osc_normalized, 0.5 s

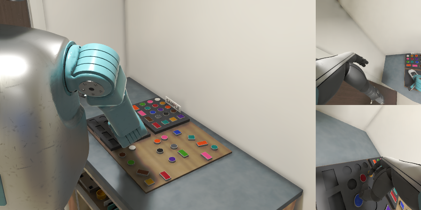R 536 -171 39, -1 -6 -100, 94 -35 1, 17, tips 17 24 107, 17 69 108, 7 44 67. L 473 -8 598, 0 0 -100, -100 0 0, 96, tips 15 12 123, 21 -106 124, 4 -106 125. Base. Camera -668 -440 830, 86 7 -51, 10 -99 3

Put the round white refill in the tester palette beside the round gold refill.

[-0.510, -0.292, 0.083, 0.034, -0.021, -0.492, 0.63, 0.000, 0.000, 0.000, 0.000, -0.003, -0.006, 0.000, -0.002, 0.027, 0.000, 0.000, 0.000, 0.000, 0.000, 0.000, -1.00, 0.000, 0.000, 0.000, 0.000, 0.000, 0.000, 0.000, 0.000, 0.000, 0.000, 0.000, 0.000]
